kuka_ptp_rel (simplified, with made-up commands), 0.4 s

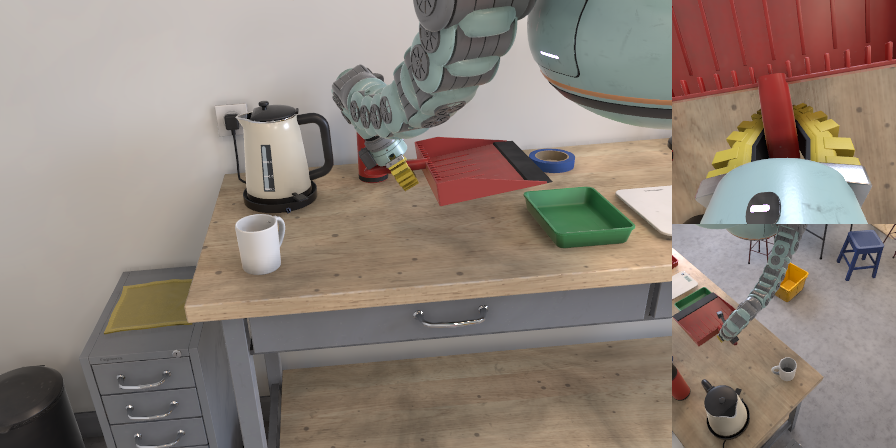R joints 72 17 0 12 -29 -36 -78, 256 -431 111, -49 1 -87, 1 100 0, 0. Torso joints 798. Camera 436 721 593, -2 -90 -44, -100 5 -7

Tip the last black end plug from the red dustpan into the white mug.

PTP_REL {A1 -5.46, A2 -5.73, A3 0.24, A4 7.86, A5 -2.61, A6 -2.91, A7 -14.03}
